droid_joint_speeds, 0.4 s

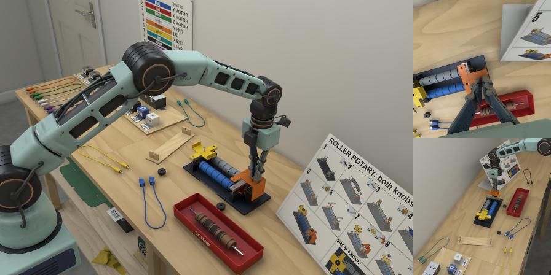R joints 13 53 5 65 -5 62 -9, 653 -118 124, 0 0 -100, 2 -100 0, 5. Torso joints 435. Base. Camera -72 -739 888, 54 63 -56, 77 -64 2

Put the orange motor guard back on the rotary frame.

[0.00, 0.04, 0.00, 0.01, 0.00, -0.05, 0.00, 1.00, 0.000, 0.000, 0.000, 0.000]
